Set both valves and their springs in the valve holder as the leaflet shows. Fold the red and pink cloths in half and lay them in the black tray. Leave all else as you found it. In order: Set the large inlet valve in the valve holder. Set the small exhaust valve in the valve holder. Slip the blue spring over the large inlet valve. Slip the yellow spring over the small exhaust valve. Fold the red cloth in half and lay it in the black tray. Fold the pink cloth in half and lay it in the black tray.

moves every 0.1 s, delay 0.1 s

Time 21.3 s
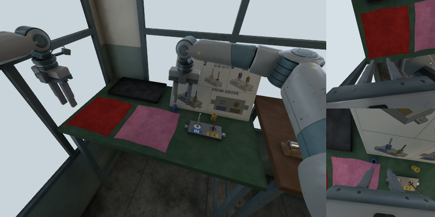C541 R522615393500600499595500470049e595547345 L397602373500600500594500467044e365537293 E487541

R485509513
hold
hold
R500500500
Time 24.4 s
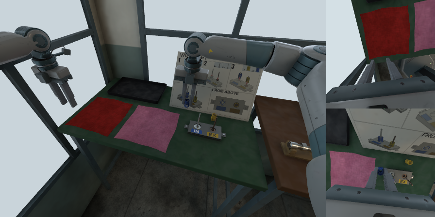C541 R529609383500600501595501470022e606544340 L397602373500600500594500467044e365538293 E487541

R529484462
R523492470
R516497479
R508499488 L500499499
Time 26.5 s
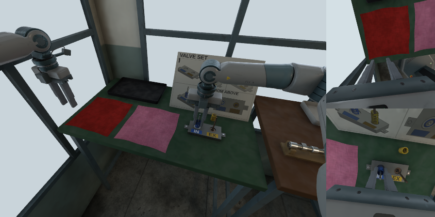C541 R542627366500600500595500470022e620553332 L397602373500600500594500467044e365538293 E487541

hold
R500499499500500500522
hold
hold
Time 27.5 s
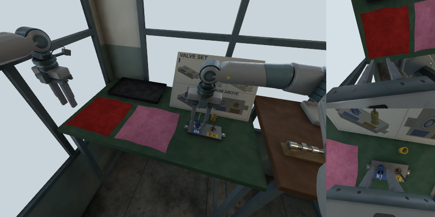C541 R542626366500600500595500470044e620553332 L397602373500600500594500467044e365538293 E487541

R514446508
R528457517500500499505
R543481527e516494487
R550504531e518503486
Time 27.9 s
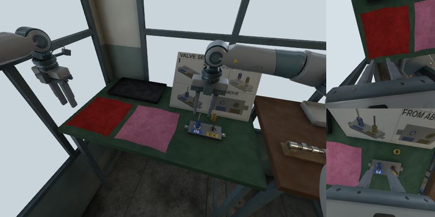C541 R545610368500600500595500470050e622547330 L397602373500600500594500467044e365538293 E487541

R550521530
R543529526
R531527519
R521520512
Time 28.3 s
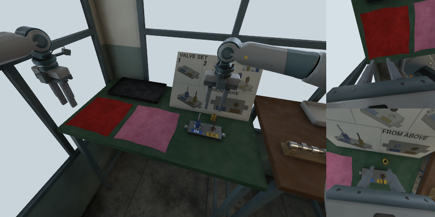C541 R560613378500600499595500470050e627548326 L397602373500600500594500467044e365538293 E487541

R511511506
hold
R501501500
hold
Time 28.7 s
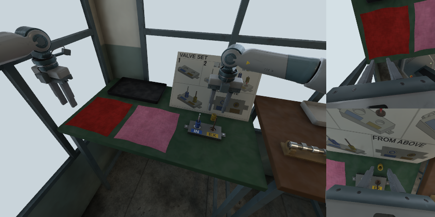C541 R566619381500600500595500470050e629551324 L397602373500600500594500467044e365538293 E487541

hold
hold
R499505499
R499513498
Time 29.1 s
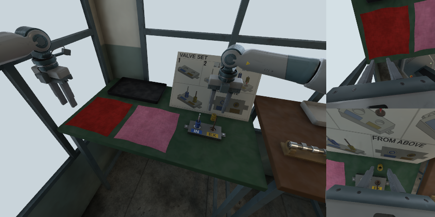C541 R566619381501600500595499470050e629551324 L397602373500600500594500467044e365538293 E487541

R498523498500499501500
R498529498
R498527498
R499521498
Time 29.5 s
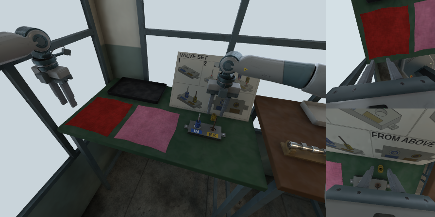C541 R565626381500600500596500470050e629553324 L397602373500600500594500467044e365538293 E487541

hold
hold
hold
R500499499501500500460
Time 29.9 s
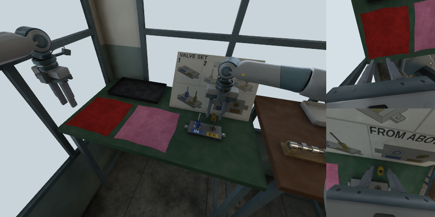C541 R565630381500600500596500470050e629556324 L397602373500600500594500467044e365538293 E487541

R500499499501500500460
R500499499500500500460
R499499499500500500478
R499498499
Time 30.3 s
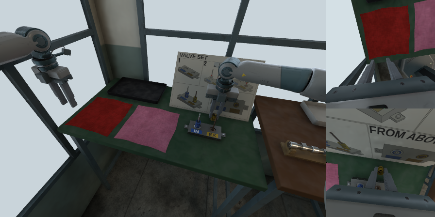C541 R565630381500600500596500470022e629556324 L397602373500600500594500467044e365538293 E487541

R499490498
R499479497
R497461490e500483499
R495447482e502477497
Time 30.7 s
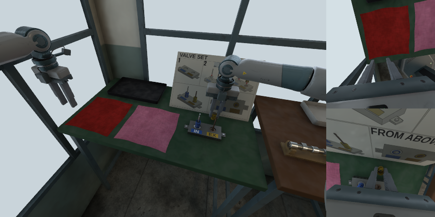C541 R565627380500600500596500470022e629555324 L397602373500600500594500467044e365538293 E487541

R492437474
R491436468
R489446462
R488461459
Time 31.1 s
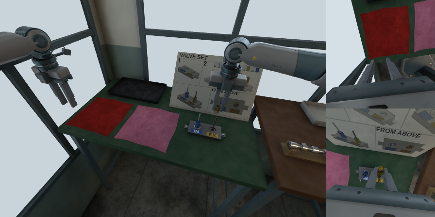C541 R563609373500600501596501470022e631548322 L397602373500600500594500467044e365538293 E487541

R489477463
R492489471
R495496482
hold
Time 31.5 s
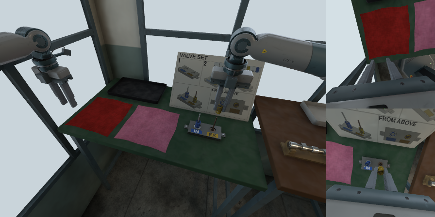C541 R559601362500600501596500470022e633544320 L397602373500600500594500467044e365538294 E487541

hold
hold
hold
R500504499
R500512499
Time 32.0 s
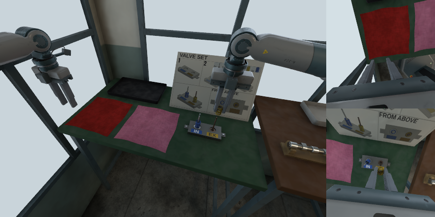C541 R559601361500600500596500470022e633544320 L397602373500600500594500467044e365538293 E487541

R500525499
R499536499e501513501
R500545499e501516501
R499548499e501517501
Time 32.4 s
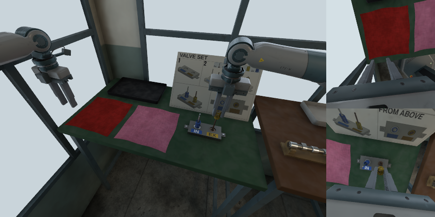C541 R559609361500600500596500470022e633547320 L397602373500600500594500467044e365538293 E487541

R500545498
R500539498
R500528499
R499519499
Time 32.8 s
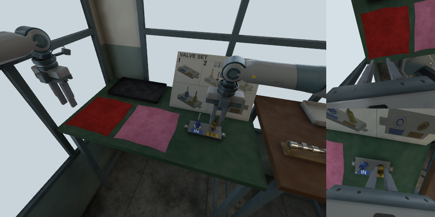C541 R559622361500600500596500470022e634552320 L397602373500600500594500467044e365538293 E487541

R499510499
hold
R500501499
hold
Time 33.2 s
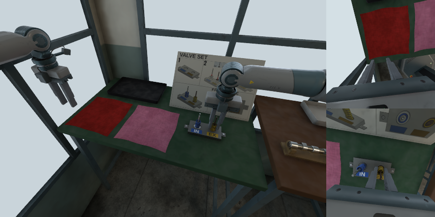C541 R559627361500600500596500470022e634554320 L397602373500600500594500467044e365538293 E487541

hold
R500500499500500500522 L494505500
R500498499 L488511500
R500491499 L479520501
R499478499 L474524501
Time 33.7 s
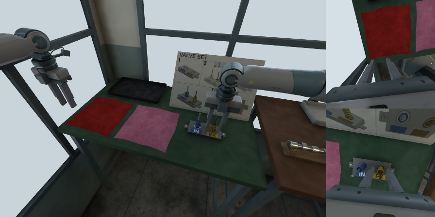C541 R559627361500600500596500470044e634554320 L395604373500600500594500467044e365538293 E487541

R499460499 L475523501
R496446499500501500500 L480518501
R482446499e484475513
R464456498
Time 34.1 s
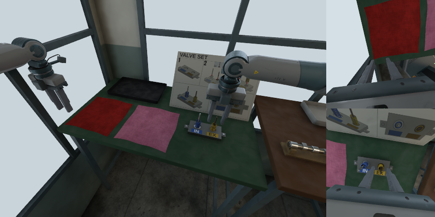C541 R559617361499600500595501470044e634550320 L388610374500600500594500467044e363543292 E487541

R445473497
R433486497 L499500499
R428495497
R426499497e437492540
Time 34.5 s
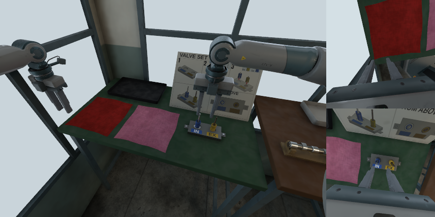C541 R545607361500600500595500470044e623544329 L387612374500600500594500467044e362544292 E487541

R426501497e434494537
R425502497e431495534
R425503497e431497530
R425503497500501500500e431497526
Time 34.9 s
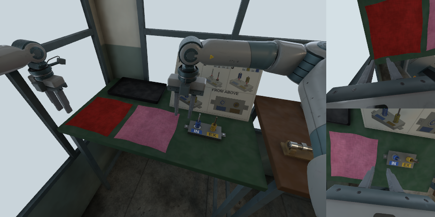C541 R518607360500600500595500470044e604542341 L387612374500600500594500467044e363544292 E487541

R426503497
R426503496
R426503496501501501500
R426504496
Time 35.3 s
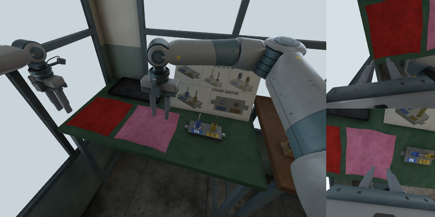C541 R498608360501600499595499469044e581541349 L387612374500600500594500467044e363544292 E487541

R426504497
R426504497
R426503497
R426503497500501501500e425502494
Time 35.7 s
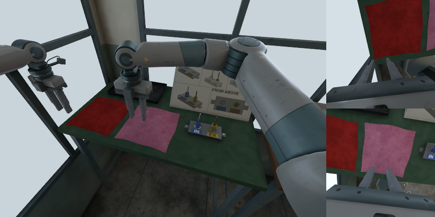C541 R474610359501600500595499468044e558542351 L387612374500600500594500467044e363544292 E487541

R426503497
R428503498
R433503498
R441503498
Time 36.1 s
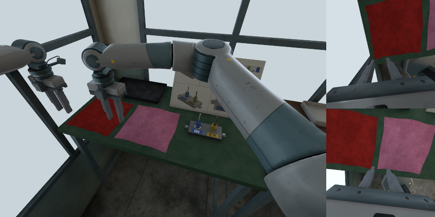C541 R450611359501600499594499467044e535542349 L387612374500600500594500467044e363543292 E487541

R455502498501501501500
R469501499
R484499499
R493499500
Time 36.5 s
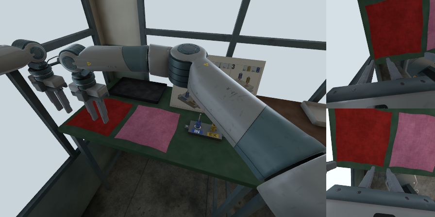C541 R433612358501600499594499466044e518544344 L388612374500600500594500467044e363543292 E487541

hold
hold
hold
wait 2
R502499499
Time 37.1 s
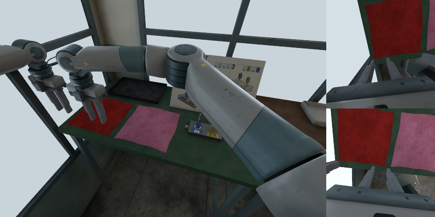C541 R432612359500600500594500466044e516544343 L388612374500600500594500467044e363543292 E487541

R503498499 L502499499
hold
hold
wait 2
R501507501 L501506500
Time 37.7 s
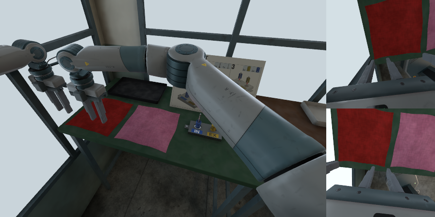C541 R432612359500600500594500466044e516544343 L388612374500600500594500467044e363544292 E487541

R501517502 L500516502
R501534504501499500500 L499533504
R500546505 L498546506
R500550505 L499550505e507526511
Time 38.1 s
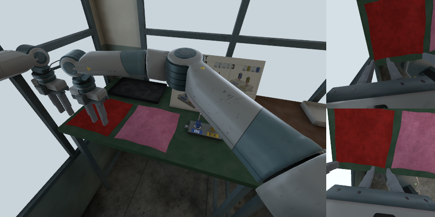C541 R432618360500600500594500467044e516546344 L387618375500600500594500467044e363546293 E487541

R500546503 L500546503500501501500
R501535501 L500534501
R502525499 L500524499
R502514499 L501513499
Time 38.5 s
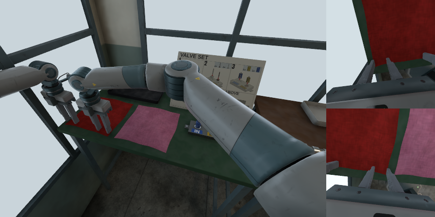C541 R432631361500600500594500467044e515555343 L387631376500600499594500467044e365553294 E487541

L501506499
hold
hold
hold
R501503499 L501503499500500500490
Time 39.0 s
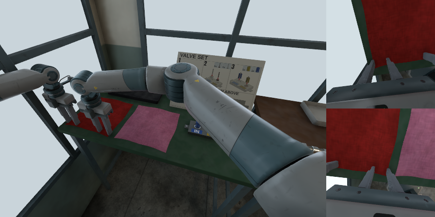C541 R431634361500600501594500467044e515557344 L387634377500600500594500466044e365555295 E487541

L502503499
L502503499500500500490
L502503499500500500490
L502503499500500500490
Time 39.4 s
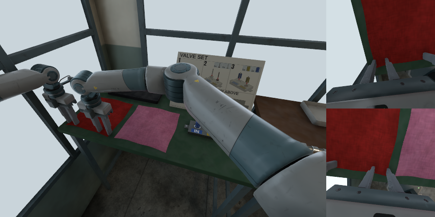C541 R431634361500600501594500467044e514557344 L387634377500600500594500466034e364555295 E487541

L502504498500500500490
R501504499500500500490 L503504498500500500490
R501504500 L503504498499500500492
R500504500500500500490 L503504498499500500492
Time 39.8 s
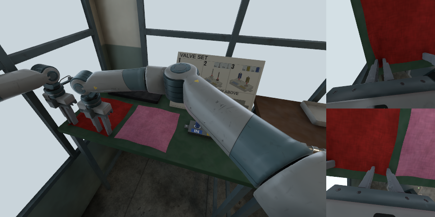C541 R431634361500600501594500467044e514557344 L387634377500600500594500466016e364555295 E487541

R500504500500500500490
R499504500500500500490
R499505500500500500490
R499505500500500500490
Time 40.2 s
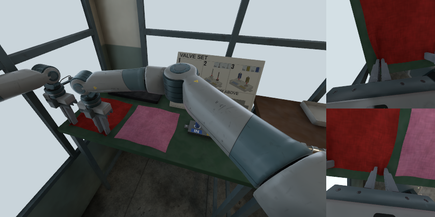C541 R431634361500600501594500467025e514557344 L387634377500600500594500466006e365555296 E487541

R499505500500500500492
R499505500500500500492
R500505500500500500495
R501505499
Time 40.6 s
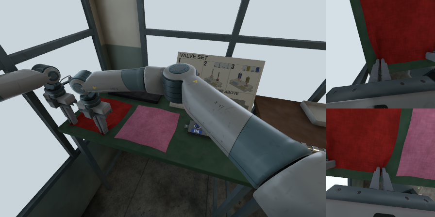C541 R430634362500600501594500467007e513557344 L388634377500600500594500466006e365555296 E487541

hold
hold
R502502499 L502501499
R502499499 L503498498
R503495499 L504494498
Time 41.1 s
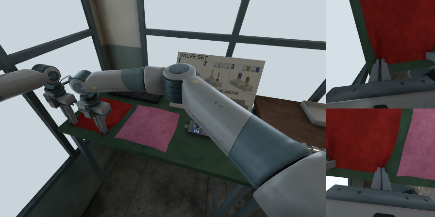C541 R430634362500600501595501467003e513557344 L388634377500600500594500466006e365555296 E487541

R503490499 L505489497
R505481499 L508481497500499501495
R508471498 L511471497
R513457498 L516458497e505477503
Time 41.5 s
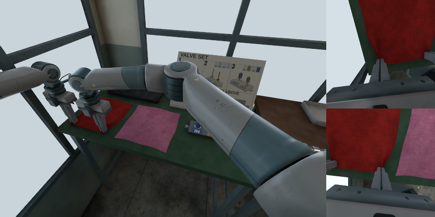C541 R431632361500600501595500467002e514556343 L390632375500600499594499466003e365554294 E487541

R518445498 L519445498500500500500
R521436498 L522435499
R521431498 L522431499
R518429499 L518429499
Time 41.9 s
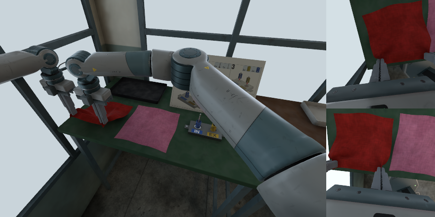C541 R436615361500600501594501467002e519547345 L395615375500600500594500467003e366546295 E487541

R513428500 L513428500e514465505
R508428501 L507427500500500500500e515464505
R505428501 L505427501e517464505
R503433501 L503432501e517468504
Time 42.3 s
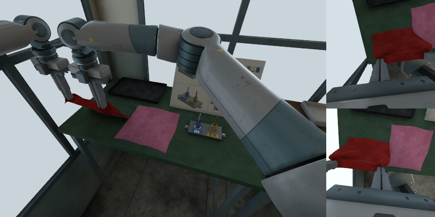C541 R440592361500600501594500467002e523534344 L399592375500600500594500467003e369535296 E487541

R503441501 L502440501
R502455500 L502455500
R502469500 L502469500
R501482499 L502482500
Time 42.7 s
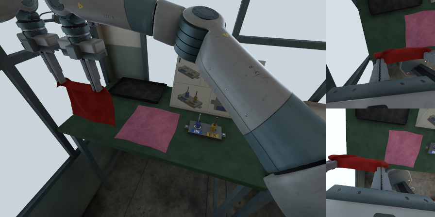C541 R440574362500600501594500467002e521524341 L399574376500600500594500467003e373525297 E487541

hold
hold
L501499499
R502499499500500500500
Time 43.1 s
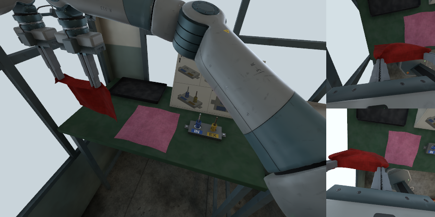C541 R440571362500600501595500467002e521521340 L399571376500600500594500467003e375523297 E487541

hold
hold
hold
hold
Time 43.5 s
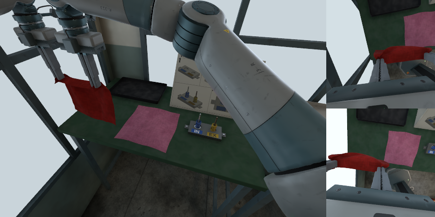C541 R440571362500600500595500467002e521521340 L399571376500600500594500467003e375523297 E487541

hold
hold
B506497497
B517491491
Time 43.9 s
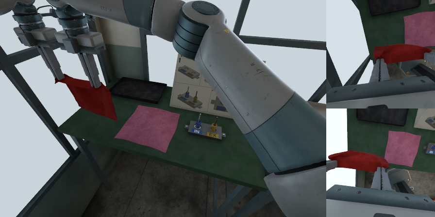C541 R440571362500600500595500467002e521521340 L399571376500600500594500467003e375523297 E487541

B529485485
B537480480
B541477478
B540478479
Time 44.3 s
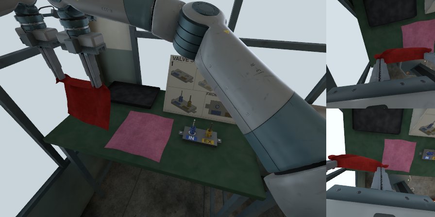C541 R440571363500600501594500467002e521522341 L400571377500600500594500467003e376523298 E487541

B532482483
B521489488
hold
hold
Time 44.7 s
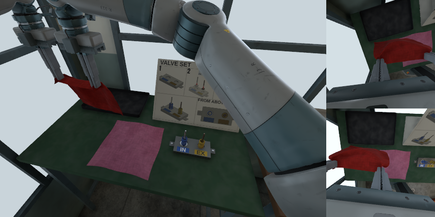C542 R440572361500600500594500467002e520521338 L399572375500600499594500467003e374523295 E487541

hold
hold
hold
hold
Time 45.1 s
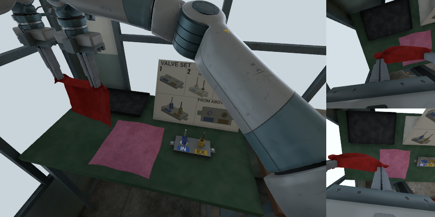C541 R440571362500600501595500467002e521521341 L399571376500600500594500467003e375523297 E487541

hold
hold
hold
hold
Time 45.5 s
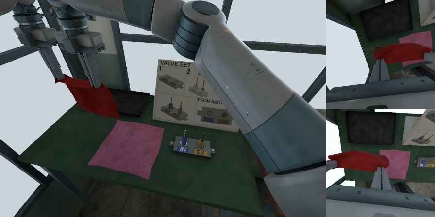C541 R440571362500600500595500467002e521521340 L399571376500600500594500467003e375523297 E487541

hold
hold
hold
hold
